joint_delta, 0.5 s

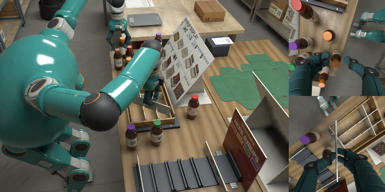R joints 146 84 -97 117 117 -85 3, 443 -211 186, 3 5 -100, 55 83 6, 0, tips 0 -9 145, 12 7 146, -12 6 147. L joints 141 92 -86 132 -61 91 -100, 363 225 181, 0 0 -100, -98 -18 0, 37, tips 0 28 146, 12 -26 147, -12 -26 147. Torso joints 366. Base. Camera 291 -908 856, 13 73 -67, 99 -17 1

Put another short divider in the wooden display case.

R456347517467485573387500t500511495i500492497m500490496 L499501499501499499499500t500500500i500500500m500500500 B500500500
